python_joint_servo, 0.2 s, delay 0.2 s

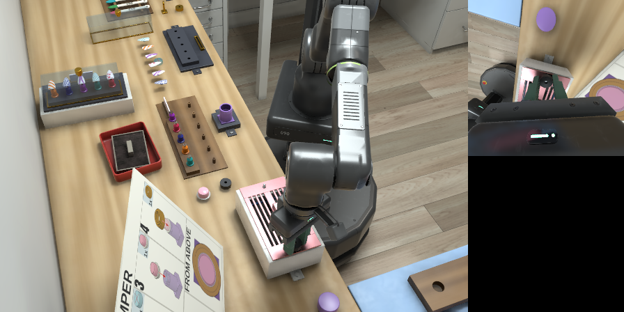R joints -8 46 55 0 79 134, 683 20 83, 0 0 -100, 81 -59 0, 26. Torso joints 307. Camera 1238 26 932, -65 -15 -74, -24 97 1
arm.servo_j([-0.135, 0.797, 0.959, 0.003, 1.380, 2.338])
arm.gripper.move(0.026)
torso.move(0.307)

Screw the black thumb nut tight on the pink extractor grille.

arm.servo_j([-0.135, 0.799, 0.959, 0.003, 1.381, 2.394])
arm.gripper.move(0.040)
